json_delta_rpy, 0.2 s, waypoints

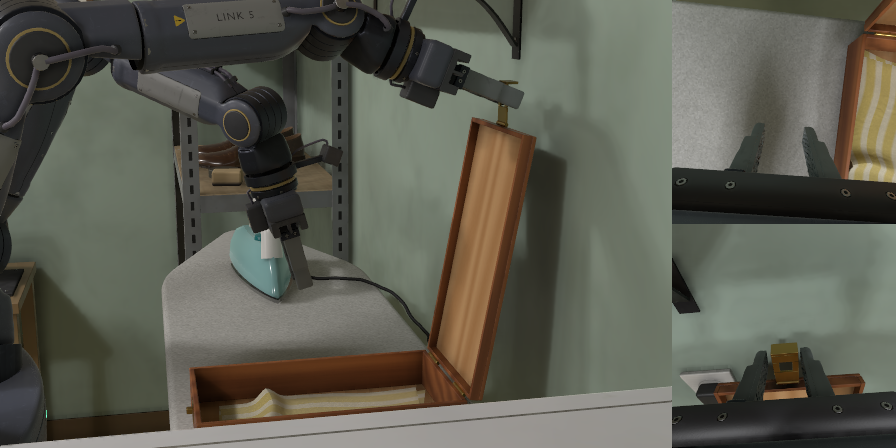R 737 -153 1266, 93 0 -38, 0 -100 0, 34. L 527 37 1011, 26 0 -97, 0 -100 0, 40. Base. Camera 333 -1200 1371, 19 96 -23, 98 -19 -1

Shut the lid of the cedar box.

{"right": {"position": {"x": -0.5, "y": 0.1, "z": 0.2}, "grip": 0.30}, "left": {"position": {"x": -0.1, "y": 0.2, "z": 0.1}}, "base": {"forward": -0.2, "left": -0.1, "turn_left": 0.0}}
